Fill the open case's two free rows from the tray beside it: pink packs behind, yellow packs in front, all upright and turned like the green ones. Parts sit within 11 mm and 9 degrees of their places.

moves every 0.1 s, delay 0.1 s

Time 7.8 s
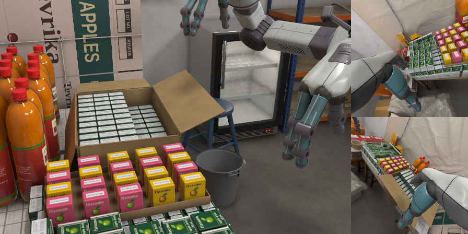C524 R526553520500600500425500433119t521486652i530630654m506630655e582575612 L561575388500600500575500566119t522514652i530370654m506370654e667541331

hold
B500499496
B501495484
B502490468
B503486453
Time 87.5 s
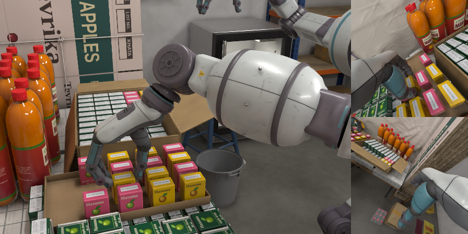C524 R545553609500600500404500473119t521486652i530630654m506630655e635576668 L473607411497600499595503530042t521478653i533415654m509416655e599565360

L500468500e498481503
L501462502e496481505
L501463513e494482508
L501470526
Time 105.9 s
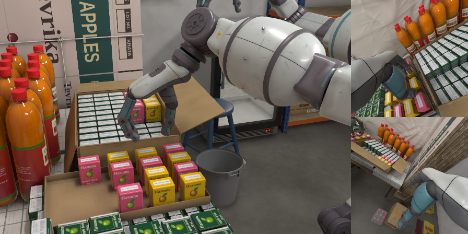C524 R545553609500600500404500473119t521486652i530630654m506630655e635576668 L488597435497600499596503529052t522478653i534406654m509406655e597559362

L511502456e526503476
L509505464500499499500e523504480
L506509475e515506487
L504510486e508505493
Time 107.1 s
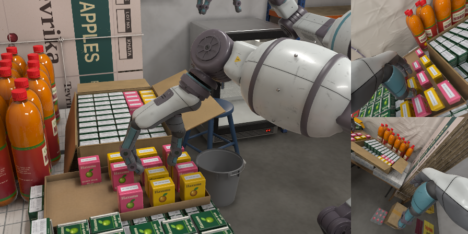C524 R545553609500600500404500473119t521486652i530630654m506630655e635576668 L490605417497600499595503530052t522478653i534406654m509406655e607565353

L497510499
L496506499
L497504499t499499500
hold
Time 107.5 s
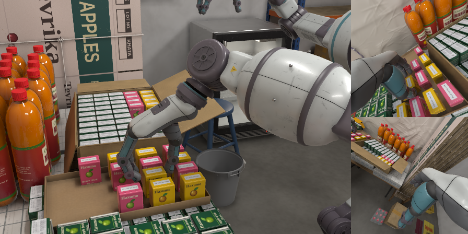C524 R545553609500600500404500473119t521486652i530630654m506630655e635576668 L489608416497600499595503530052t522479653i534406654m509406655e606566353

hold
hold
Li500503500m500504500
Li500505500m500506500
Lm500506500
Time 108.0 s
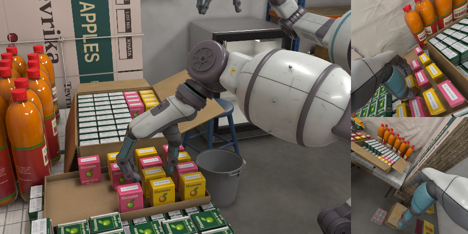C524 R545553609500600500404500473119t521486652i530630654m506630655e635576668 L489609416497600499595503530050t521478653i534408654m509408655e606566353

Li500505500m500506500
Li500504500m500506500
Li500505500m500501499
Lt500497500i500500499m500502499
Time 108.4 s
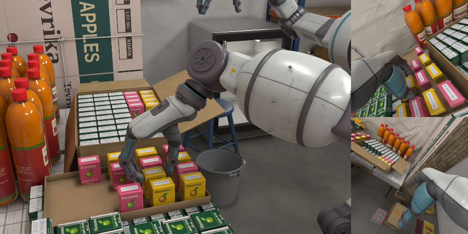C524 R545553609500600500404500473119t521486652i530630654m506630655e635576668 L489609416497600499595503530045t521479654i534414655m509414655e606566353

Lt501492499i500501500m499503499
Lt501489499i500502500m499505499
Lt501489498i499504499
Lt500489498i499505499m500507498
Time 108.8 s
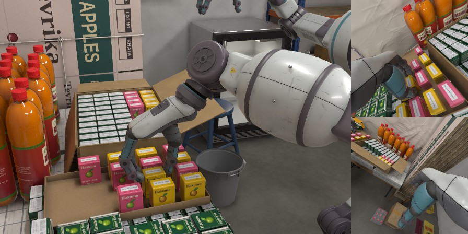C524 R545553609500600500404500473119t521486652i530630654m506630655e635576668 L489609416497600499595503530043t521477653i534413655m509414655e606566353

hold
Li500505499
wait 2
L500490500
L500479500e500487501
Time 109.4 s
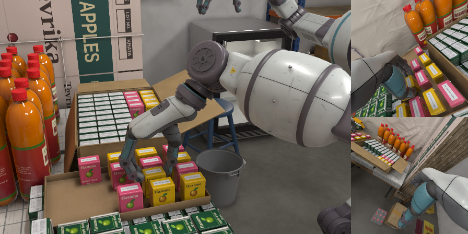C524 R545553609500600500404500473119t521486652i530630654m506630655e635576668 L489607416497600499595503530042t521476653i534414654m509415655e606566353

L500467500
L500461503
L499464513
L497470525e486482514
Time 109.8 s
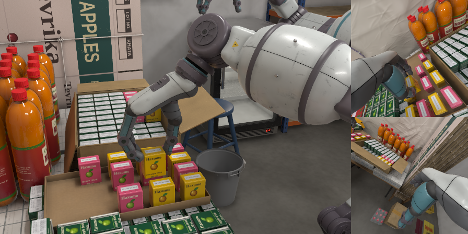C524 R545553609500600500404500473119t521486652i530630654m506630655e635576668 L489594417497600499595503530042t521476653i534414654m509415655e606561354

L495482537e480484520
L494491546500501500500e475492524
Re499501500 L494498550e475494526
L494502550
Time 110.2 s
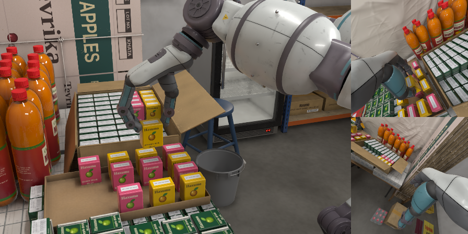C524 R545554609500600500404500473119t521486652i530630654m506630655e635576668 L487588437498600499596503529042t521476653i534414654m509415655e595555365

L494496550500501501500
L496502549e476496530
Re500500500 L495499550500501500500e477495531
L495499550500501500500e477496533
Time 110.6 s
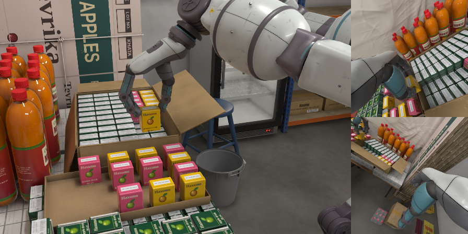C524 R545553609500600500404500473119t521486652i530630654m506630655e636575668 L484587458497600500596503528042t521476653i534414654m509415655e585552378

L494502550500501500500e478498534
L493498550e480494535
L495500550500501500500e481496536
L496500549e482497537
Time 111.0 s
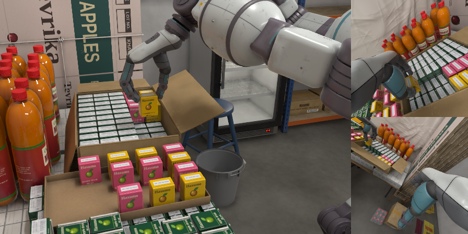C524 R545553609500600500404500473119t521486652i530630654m506630655e635575668 L482588477497600500596503527042t521476653i534414654m509415655e577551390

L495501546e483498538
L495503542500501501500e486498534
L496506532
L498508521
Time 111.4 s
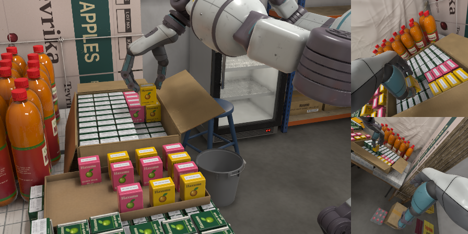C524 R545553609500600500404500473119t521486652i530630654m506630655e635575668 L480588497497600499597503526042t521476653i534414654m509415655e570550406

L499506510
hold
hold
hold
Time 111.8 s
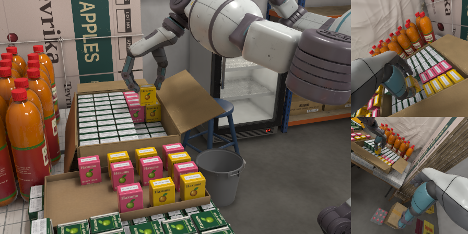C524 R545553609500600500404500473119t521486652i530630654m506630655e635575668 L479591501497600499597503526042t521476653i534414654m509415655e569551411

L501512500501501499500
L501524500501502499500
L500529500e499515496
L500525501e499509499
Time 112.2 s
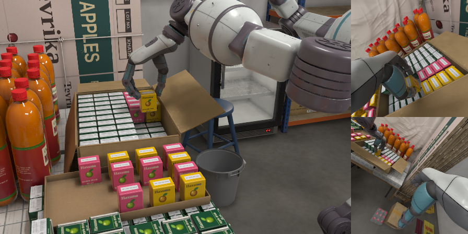C524 R545553609500600500404500473119t521486652i530630654m506630655e635576668 L480599501498600500597502524042t521476653i534414654m509415655e568556409

L500519503
L500510504
L500506503
hold
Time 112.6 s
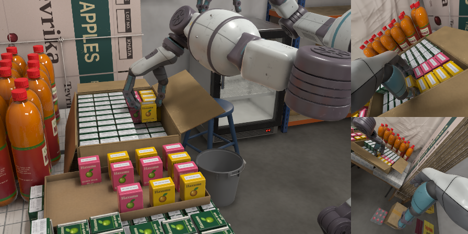C524 R545553609500600500404500473119t521486652i530630654m506630655e635575668 L480604502497600500597502524042t521476653i534414654m509415655e568558410

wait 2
Lt500492499i499504499m500504499
Lt500497500i500501500m500502500
Lt500501500i500499500m500499500
hold
Li500499500m500499500
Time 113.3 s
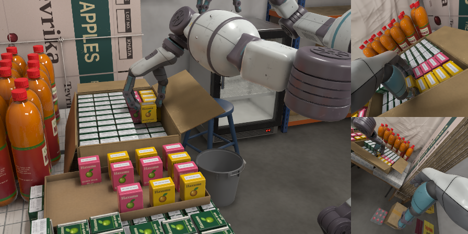C524 R545553609500600500404500473119t521486652i530630654m506630655e635575668 L479605502497600500597502524044t521478653i534413654m509414655e568558410

Lt500501500i500499500m500499500
Lt500503500i500496500m500497500
Lt500502500i500494500m500493500
Lt501500500
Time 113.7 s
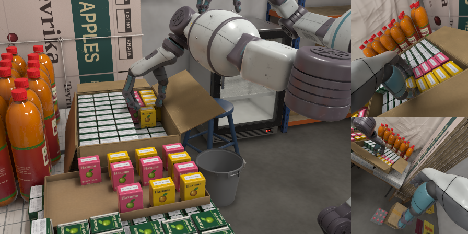C524 R545553609500600500404500473119t521486652i530630654m506630655e635575668 L479605502497600500597502524047t521479653i534411654m509412655e568558410

Lt501498500
hold
Lm500500499
L500499500
L500493500
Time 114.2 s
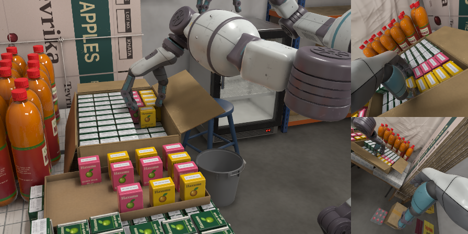C524 R545553609500600500404500473119t521486652i530630654m506630655e635575668 L479605502498600500597502524052t522478653i534406654m509406654e568558410

L499487498
L498484489
L496485475499499500500
L493489460e511494474
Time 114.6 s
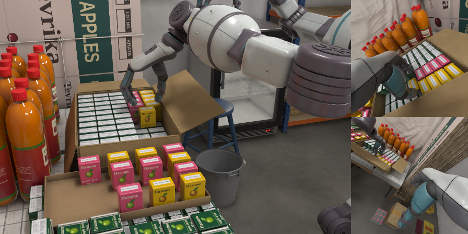C524 R545553609500600500404500473119t521486652i530630654m506630655e635575668 L479600500498600500597502524052t522478653i534406654m509406654e568557409

L490495450500499500500e514498467
L489499446e514503467
L490501446500498500500e515504468
L490499446500498500500e516503469
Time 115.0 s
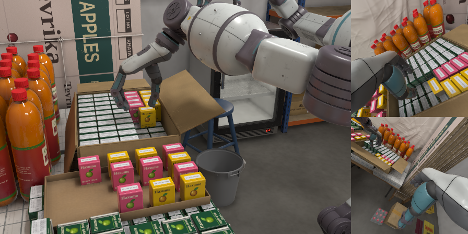C524 R545553609500600500404500473119t521486652i530630654m506630655e635576668 L475597480497600500597503525052t522478653i534406654m509406654e573556397

L490500446e515503472
L488500446500499500500e515503474
L486499447e513504478
L483500448500498500500e511503483
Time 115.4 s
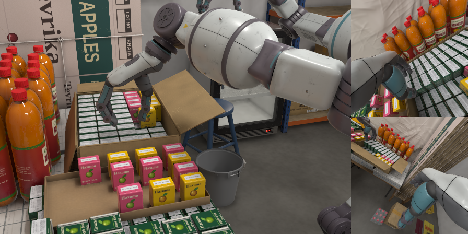C524 R545553609500600500404500473119t521486652i530630654m506630655e635576668 L470597454498600500596502528052t522478653i534406654m509406654e581558382

L480500451e508502488
L475500457e504502495
L472503465499499501500
L475506477
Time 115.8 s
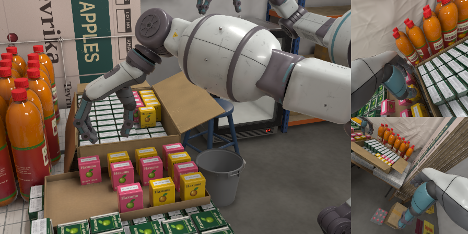C524 R545553609500600500404500473119t521486652i530630654m506630655e635575668 L460597434498600500596502529052t522478653i534406654m509406654e583559380

L483513488
L492509495500499501500
hold
hold
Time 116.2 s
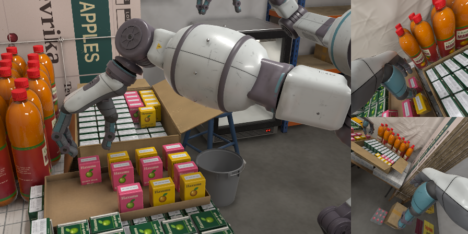C524 R544553609500600500404500473119t521486652i530630654m506630655e635575668 L454601429497600500595503530052t522478653i534406654m509406654e581561381

hold
hold
hold
hold
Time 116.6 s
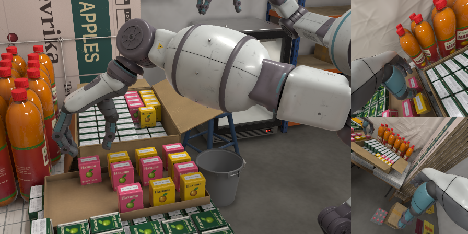C524 R545553609500600500404500473119t521486652i530630654m506630655e635575668 L454601429497600500595503531052t522478653i534406654m509406654e581561381

L500501501
hold
hold
hold
L495507498
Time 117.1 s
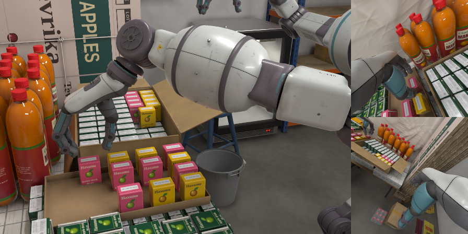C524 R545553609500600500404500473119t521486652i530630654m506630655e635575668 L454601429497600500595503531052t522478653i534406654m509406654e581561381

L492514497
L494517498
L497513499
L497509499e499501501
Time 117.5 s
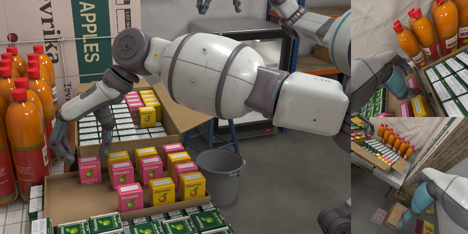C524 R545553609500600500404500473119t521486652i530630654m506630655e635575668 L452607428497600500595503531052t522478653i534406654m509406654e580564382

L496507499
hold
hold
hold
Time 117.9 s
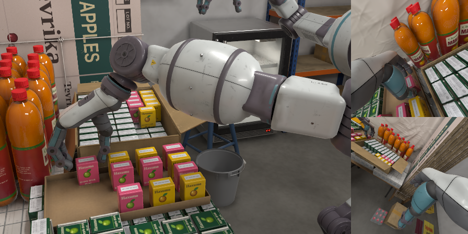C524 R545553609500600500404500473119t521486652i530630654m506630655e635576668 L451609428497600500595503530052t522479653i534406654m509406654e580565383

L500500499t499499500
hold
hold
Lt500499500
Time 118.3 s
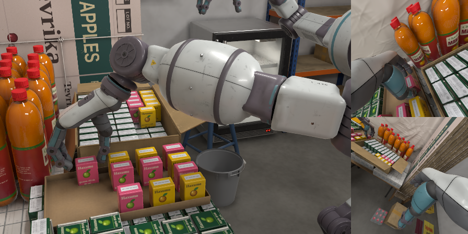C524 R545553609500600500404500473119t521486652i530630654m506630655e635575668 L451609428497600500595503531052t521478653i534406654m509406654e580565383

L500500499
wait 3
Li500503500m500503500
Li500504500m500504500
Li500504500m500504500
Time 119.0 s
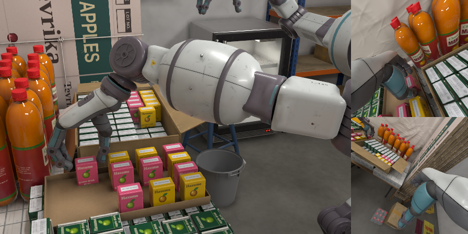C524 R545553609500600500404500473119t521486652i530630654m506630655e635575668 L451609427497600500595503531049t521478653i534409654m509409654e580565383

Li500504500m500504500
Li500504500m500504500
Li500504500m500504500
Li500499500m500499500
Lt501495500i500501500m500501500
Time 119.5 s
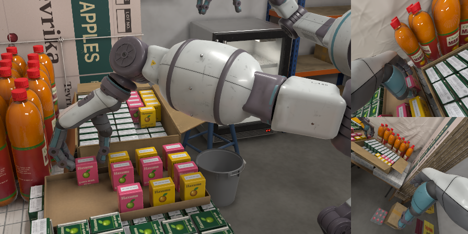C524 R545553609500600500404500473119t521486652i530630654m506630655e635575668 L451609427497600500595503531045t521478653i534413655m509413654e580565383

Lt501491499i499502499m500502499
Lt501490499i499504499m499504499
hold
Lt500490499i500506500m500505499
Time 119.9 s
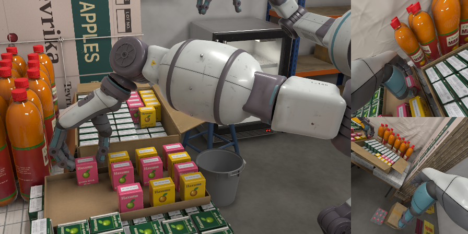C524 R545553609500600500404500473119t521486652i530630654m506630655e635575668 L451609427497600500595503531042t521476653i533413654m509413654e580565383

hold
hold
hold
L500491500
L500480500
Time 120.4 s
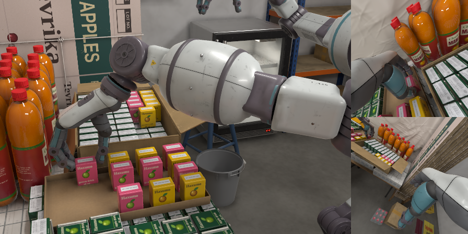C524 R545553609500600500404500473119t521486652i530630654m506630655e635576668 L451608427497600500595503531042t521476653i534414655m509413654e580564383

L500467500
L502461502
L510461507499500501500e504480498
L519467514498501503500e511480489
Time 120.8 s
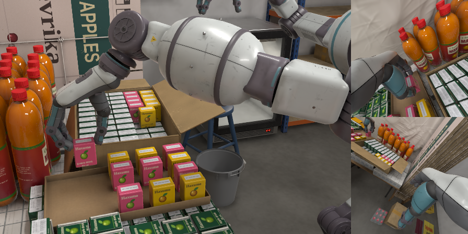C524 R545553609500600500404500473119t521486652i530630654m506630655e635575668 L452593429496600499595504530042t521476653i534414655m509413654e580557384

L528481524498501505500e513489484
L533494535499501505500e510496487
Re499501500 L529501544499501505500e503499496
L520501550499501505500e495499507
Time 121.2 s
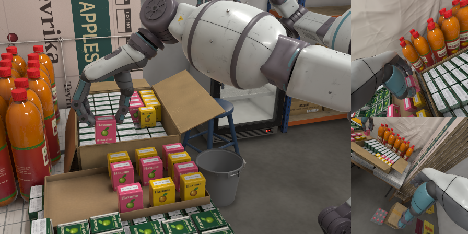C524 R545553609500600500404500473119t521486652i530630654m506630655e636575668 L464587442487599497595513529042t521476653i534414655m509413654e584554378

L513503553498501504500e489500516
L509498555498501505500e486494523
L507500554499501505500e485496525
L506500554499501505500e484498528
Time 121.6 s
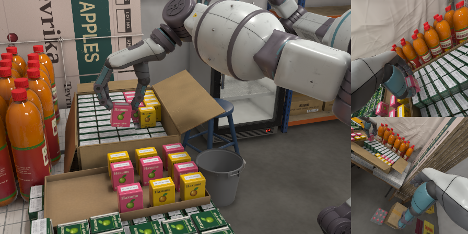C524 R545553609500600500404500473119t521486652i530630654m506630655e635575668 L468587465479598495594521527042t521476654i534414655m509413654e579552387

L506503553498501504500e483500531
L504498554499501505500e484496533
L504502551499501505500e486498531
L504502546499501505500e487498531
